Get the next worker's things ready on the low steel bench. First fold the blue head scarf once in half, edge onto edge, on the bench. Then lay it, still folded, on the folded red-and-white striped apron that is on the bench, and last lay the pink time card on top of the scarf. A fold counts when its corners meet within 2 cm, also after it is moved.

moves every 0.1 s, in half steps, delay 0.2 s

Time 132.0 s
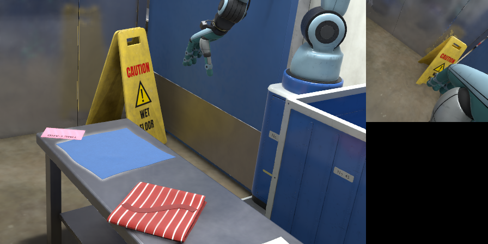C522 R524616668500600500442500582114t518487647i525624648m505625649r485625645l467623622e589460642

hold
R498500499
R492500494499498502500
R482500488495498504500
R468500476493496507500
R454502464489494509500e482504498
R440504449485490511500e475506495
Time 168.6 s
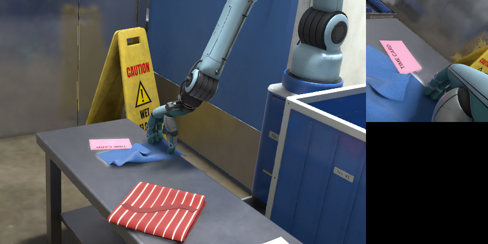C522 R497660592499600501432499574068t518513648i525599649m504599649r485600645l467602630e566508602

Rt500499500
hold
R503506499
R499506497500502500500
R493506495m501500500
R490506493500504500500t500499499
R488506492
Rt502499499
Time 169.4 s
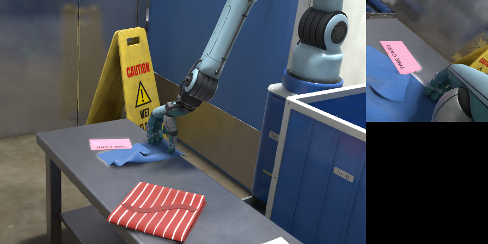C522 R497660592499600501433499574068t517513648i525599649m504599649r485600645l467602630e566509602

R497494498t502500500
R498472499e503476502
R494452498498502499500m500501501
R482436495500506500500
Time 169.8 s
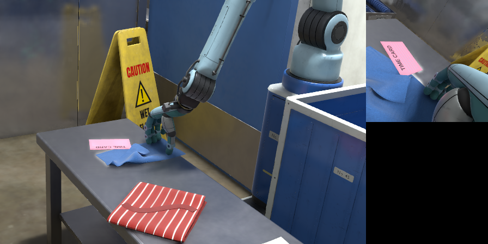C522 R495660591499600501434498575069t518512647i525598649m505598649r485600645l467602630e565508601

R461442490500514500500t500501500
R426460484502524501500m500500499
R395478479502534501500
R373492474503540499500
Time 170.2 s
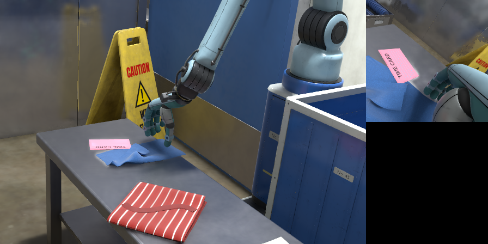C522 R493652590499600501436499577069t518512648i525598649m505599650r485600645l467602630e565503602

R365498471503542499500
R363500470502542501500
R373506474502540501500
R392514477501534503500
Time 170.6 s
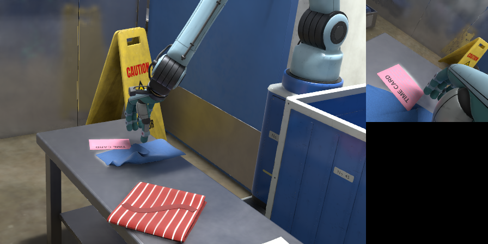C522 R475649586499600502452498588068t518513648i525598649m505599649r485600645l467602630e553509597

R422528483501524503500
R454544490499514502500
R478550497
R493544500
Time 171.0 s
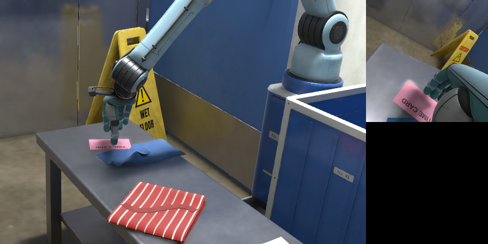C522 R456652582499600503472497596068t518513648i525598649m505599649r485600645l467602630e538523592

R498532499
R500526500
R500520500
R500512500
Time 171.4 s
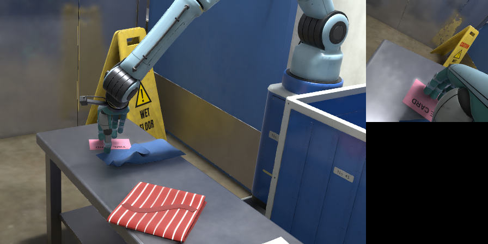C522 R454658582499600503473497596068t518513648i525598649m505599649r485600645l467602630e536528591

hold
hold
R501506506t500499501i500502501m500501501r500501500l500501500
R499506509t500494501i500506501m500505501r500504500l500504500
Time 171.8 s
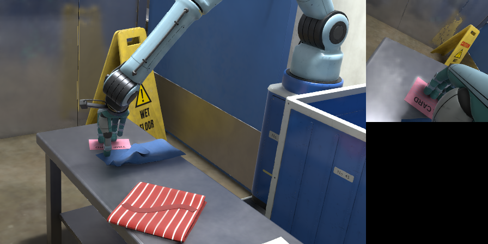C522 R454660582499600503473497596068t518513648i525598649m505599649r485600645l467602630e536529591

R498506513t500489500i500510500m500510501r500508500l501504500
R499506512t500485499i500514499m500514500r500510500l501505499
R499506512t500482499i500512499m500518500r500511500l500509496
R500506510t500483498i500509499m500519499r500511500l500509496
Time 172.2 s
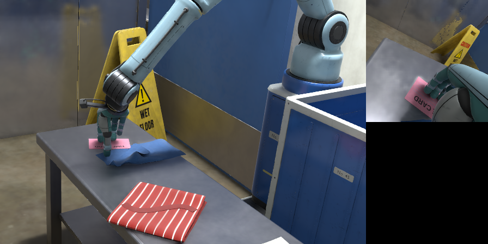C522 R454660583498600503473497596081t518506648i525606650m505604649r485606645l467606630e536529592

R500504510t501484497i500507500m500518499r500510500l499512495
R500504510t501486495i500508499m500516498r500509500l499511495
R499502509m500511499r500507500l499510495
R499502509498500499500t500501500i500503500m500504500
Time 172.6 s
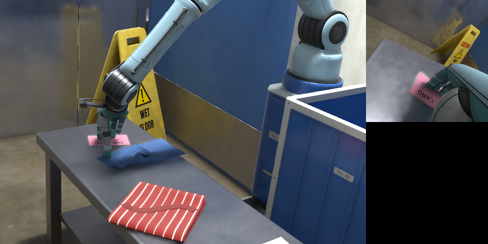C522 R454660584499600502473497596114t518487646i525619649m505625648r485618645l468613627e536529593

R499500509t500507503m500493501
R498500511t500508504m500490502
R498500511m500490501
R499502509t500503501m500491501
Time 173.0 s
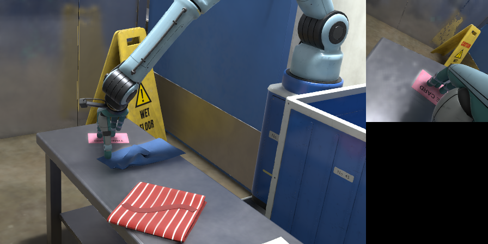C522 R453660586499600502473498596114t518484645i525625648m505632648r485625645l467622623e535528594

R499502509m500493501
R499502509t500502501m500494502
hold
R499502504t500501500
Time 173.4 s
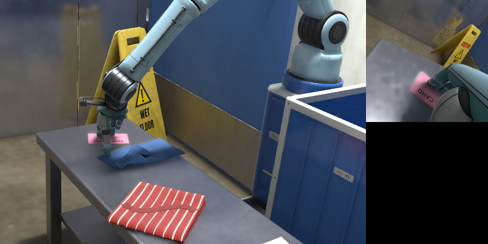C522 R453660587499600502473498596114t518487647i525624648m505625648r485625645l467622623e535528594

R501494503m500499501
R502484504t500499500
R509468504497504501500m500501500
R514456505497508501500m500503499
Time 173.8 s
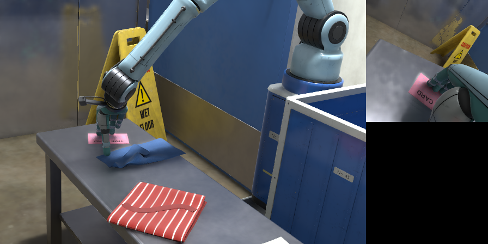C522 R453660588499600503473497596114t518488647i525624648m505621650r485625645l467622623e535528595

R520450506498512499500
R521452505500512500500
R517466504
hold
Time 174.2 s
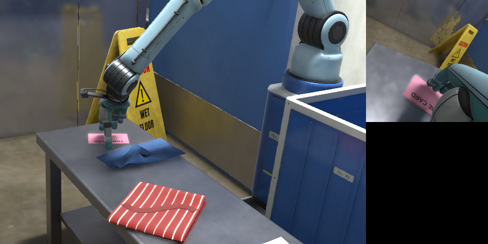C522 R455653589499600501477499597114t518487647i525624648m505624649r485625645l467622623e538522596

hold
hold
hold
R518494505492512502500t500506501i500496501m500498500r500499500l500498501
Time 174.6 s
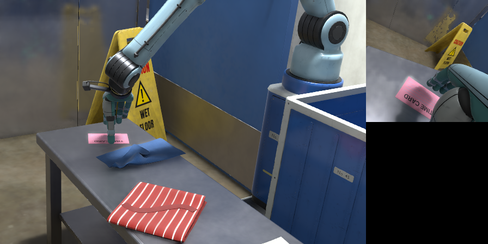C522 R456650589499600502480498598114t518487647i525624648m505624649r485625645l467622623e539520597

R539488510481526506500t500509501i500492501m500495500r500495500l500496502
R561482517473540511500t500511501i500490501m500492500r500492500l500494503
R571478520468548512500t499511500i500490500m500490500r500490500l499494503
R577478521465550512500t499511500i500490500m500490500r500490500l499493503
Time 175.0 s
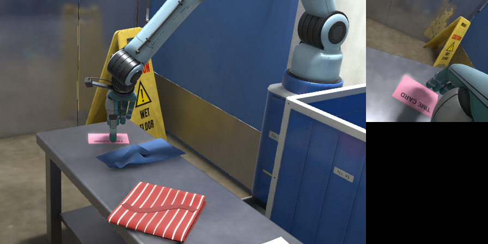C522 R460649590497600496487503599107t518494648i525617650m505621649r485622645l468617626e540518598

R582478522464552514500t500511500i500490500m500489500r500489500l500492503
R585480522464554514500t500506500i500490500m500489500r500489500l500491502
R586484523464554514500t500505500i500497500m500490500r500490500l500496501
R589492522462554513500t500504500i500497500m500495500r500496500l500497500
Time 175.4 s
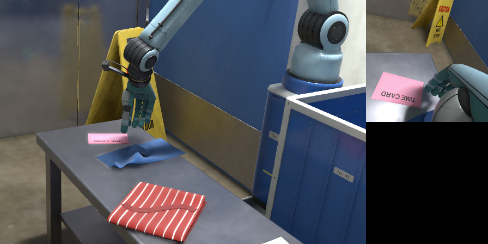C522 R473645592484596478517525595077t518509648i525603650m505605649r485606645l467605630e550505607

R592502522462552513500t500499500i500500499m500501500r500497500
R595512521462552513500t500502500i500497500m500500499
R596520522464552514500t500501500i500499500m500498500
R599526522464554514500i500499500m500499500
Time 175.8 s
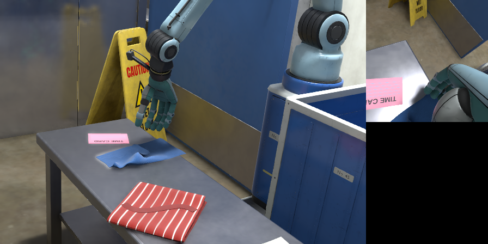C522 R486645595468588466540545580072t518510648i525600649m505601649r485600645l467602630e561497615

R600530520465552512500t500504500i500497500m500499500
R591528519466548511500t500501500i500499500
R576524516472540510500m500499500
R551516511481526506500i500501500
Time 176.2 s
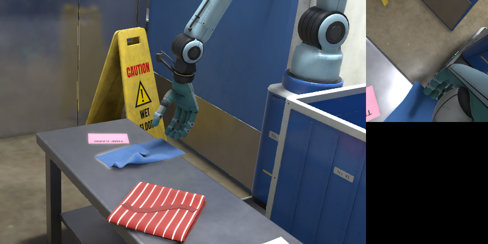C522 R499648598453579461554561558067t518514648i525598649m505600649r485600645l467602630e568494620

hold
R511502502
hold
hold
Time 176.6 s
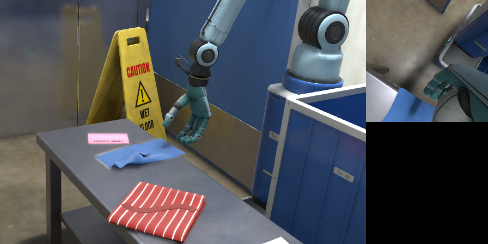C522 R507650599444573461559568543067t518513648i525598649m505599649r485600645l467602630e574493623

hold
R500522500
R498544499
R497566498
R497572498
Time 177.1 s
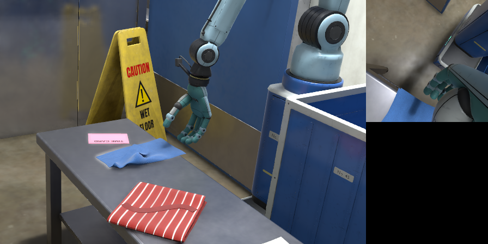C522 R507651599445573461559568543067t518513648i525598649m505599649r485600645l467602630e574493623

R497564498
R498552499
R500538500
R498528499
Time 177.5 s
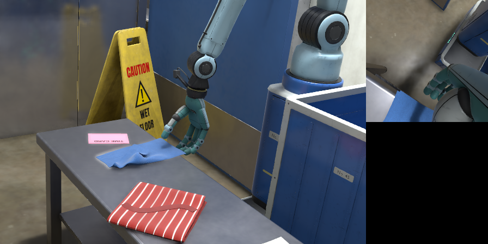C522 R506661599445574461559568543067t518513648i525598649m505599649r485600645l467602630e567501621

R500524500
R503520499
R507514497
R513506492
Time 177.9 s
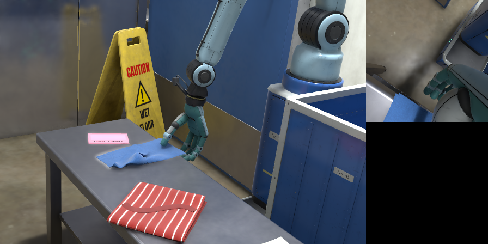C522 R506667599445573461559568543067t518513648i525598649m505599649r485600645l467602630e564505620

R518504491
R520502489e515502496
R516502491t500503500e512502496
R511500495
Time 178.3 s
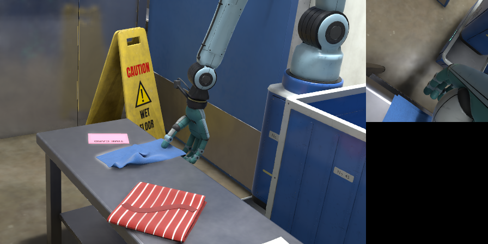C522 R508668598444573461559568543070t518511648i525598649m505599649r485600645l467602630e564506619

R504492498
R500480500t499504500
R494466498t499504500
R487458498t500501500
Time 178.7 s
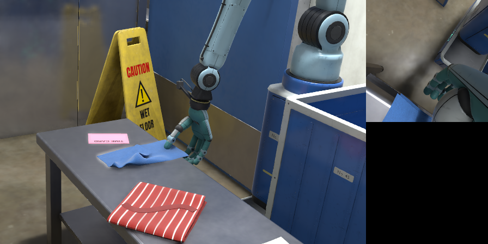C522 R510668597445573461559568543069t518512648i525598649m505599649r485600645l467602630e566505619

R487466498t500499500
R491480499
hold
hold
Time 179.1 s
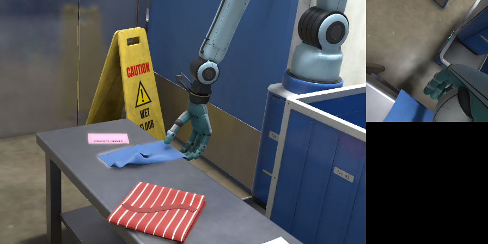C522 R508662597445573461559568543067t518514648i525598649m505599649r485600645l467602630e568501620

hold
R495508497t500502500i500498500m500498500r500498500l500499500
R490514493t500505500i500495500m500495500r500495500l500496500
R482518488
R475514483t500504500i500495500m500495500r500495500l500496500
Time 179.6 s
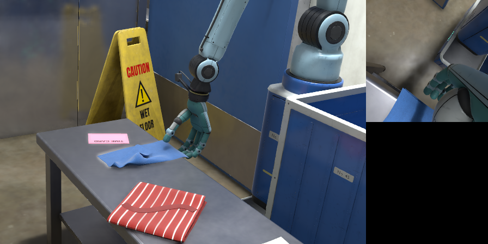C522 R508662597445573461559568543066t518514648i525597649m505598649r485599645l467601630e567502619

R478510483t500504500i500495500m500495500r500495500l500496500
R483504489t500504500i500495500m500495500r500495500l500496500
Rt500504500i500495500m500495500r500495500l500496500
R498498499t500504500i500495500m500495500r500495500l500496500
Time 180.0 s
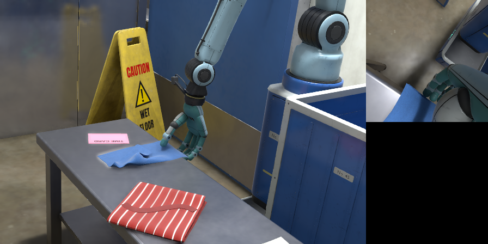C522 R505664595445573461559568543055t518519648i525591649m505592649r485593645l467596630e565504618

R503496502t500504500i500495500m500495500r500494500l500496500
R505494503t500504500i500495500m500495500r500494500l500496500
R507494505t500504500i500495500m500496500r500494500l500496500
R505494503t500505500i500495500m500496500r500494500l500496500
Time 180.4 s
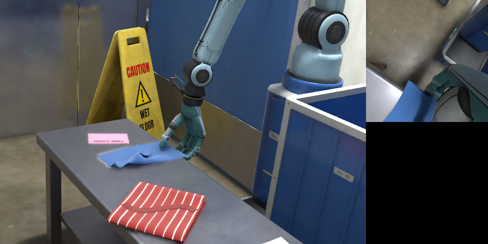C522 R504665594445573461559568543043t518524648i525585649m505585649r485586645l467591630e564504617

R505494503t500505500i500495500m500496500r500494500l500496500
R505494503t500505500i500495500m500496500r500494500l500495500
R505494503t500505500i500494500m500496500r500494500l500495500
R505494503t500505500i500494500m500496500r500494500l500495500
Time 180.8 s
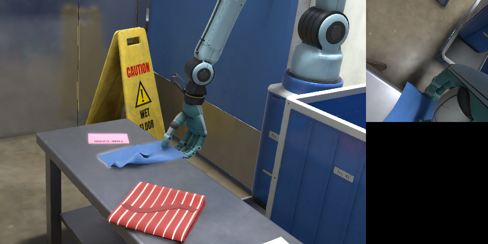C522 R505663595445573461559568543031t518530648i525578649m505579649r485577645l467585630e565503618

R505494503t500505500i500494500m500496500r500494500l500495500
R507494505t500505500i500494500m500495500r500494500l500494500
R507494505t500505500i500494500m500495500r500494500l500494500
R505494503t500505500i500494500m500495500r500494500l500494500
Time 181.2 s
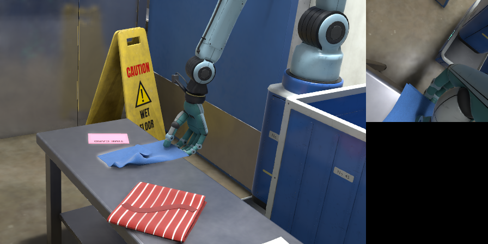C522 R505663595445573461559568543020t518535648i525571650m505575649r485571645l467579630e566502618

R505494503t500505500i500493500m500495500r500494500l500494500
R505494503t500505499i500493499m500495500r500494499l500494500
R505494503t500506500i500498499m500495500r500494499l501494500
Rm500495500l501494500
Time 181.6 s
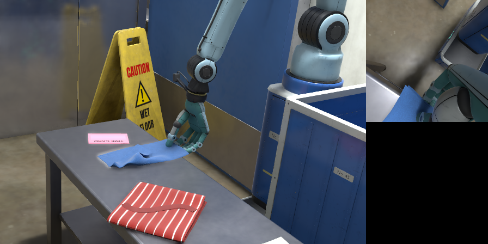C522 R507662596445573461559568543006t518542648i525564650m505568649r485562645l467571630e567501619

Rt499505500m500495500l500494500
R500494500t500506500m500495500l500494500
R493472495502500497500t500507499m500494499
R486444488505500493500t500506499i500498499m500497499
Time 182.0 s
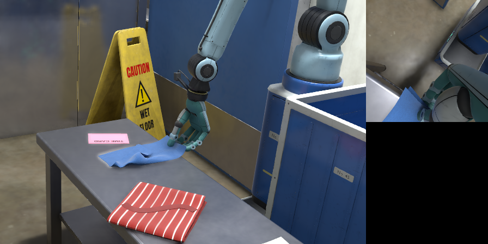C522 R507661596445573461559568543000t518546649i525565650m505563650r485557644l467563630e568501619

R476418481507500490500t500508498i500494499m500496498
R470402477508502488500t500508497
R460392470510500485500e517452497
R448384462511500483500t500507498m500497499
